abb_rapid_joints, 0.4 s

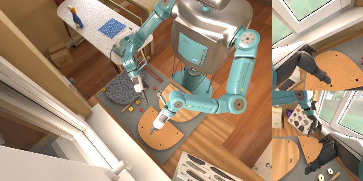R joints 56 20 -39 96 65 -68 10, 540 -3 152, -16 43 -89, 73 66 18, 72, tips 15 -12 123, 15 106 124, 6 44 75. L joints 68 29 -52 93 35 -83 64, 627 151 131, 1 -21 -98, -97 -23 4, 72, tips 15 12 123, 15 -106 124, 6 -44 75. Torso joints 240. Base. Camera 816 344 1043, -25 -41 -88, -71 69 -12
T_ROB_R: MoveAbsJ [55.6,20.1,-38.6,95.7,65.0,-68.0,9.8], vmax, fine, tool0;
T_ROB_R: g_MoveTo 71.9;
T_ROB_R: Set_thumb [15.1,-12.3,123.0];
T_ROB_R: Set_index [15.4,105.6,123.8];
T_ROB_R: Set_middle [6.1,43.7,74.6];
T_ROB_L: MoveAbsJ [67.9,29.2,-52.4,93.1,35.4,-83.0,63.9], vmax, fine, tool0;
T_ROB_L: g_MoveTo 71.8;
T_ROB_L: Set_thumb [15.2,12.3,123.0];
T_ROB_L: Set_index [15.4,-105.6,123.8];
T_ROB_L: Set_middle [6.1,-43.6,74.6];
Set_torso [240.2];
Set_base [0.0,0.0,0.0];

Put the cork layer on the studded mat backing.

T_ROB_R: MoveAbsJ [64.3,6.7,-50.9,79.6,65.2,-67.7,-16.5], vmax, fine, tool0;
T_ROB_R: g_MoveTo 71.7;
T_ROB_R: Set_thumb [15.0,-12.0,123.1];
T_ROB_R: Set_index [15.7,105.6,124.2];
T_ROB_R: Set_middle [5.8,43.4,75.3];
T_ROB_L: MoveAbsJ [72.7,24.2,-55.7,78.5,41.0,-82.0,48.8], vmax, fine, tool0;
T_ROB_L: g_MoveTo 71.7;
T_ROB_L: Set_thumb [15.2,12.0,123.1];
T_ROB_L: Set_index [15.7,-105.6,124.2];
T_ROB_L: Set_middle [5.8,-43.3,75.2];
Set_base [-0.1,-0.1,0.0];
